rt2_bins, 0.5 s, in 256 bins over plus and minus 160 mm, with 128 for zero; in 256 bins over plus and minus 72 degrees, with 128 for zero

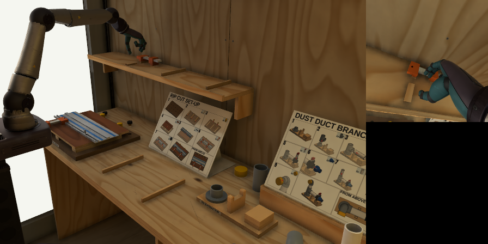R 716 106 449, 14 14 -98, 97 -20 11, 46, tips 15 16 124, 24 77 126, 6 77 125, -10 40 66, -21 39 60. Base. Camera -380 -1495 811, 62 69 -37, 74 -67 -1

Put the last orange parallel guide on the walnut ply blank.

0 160 120 128 127 128 140 133 128 128 128 128 128 128 128 128 128 128 128 128 128 128 128 128 128 128
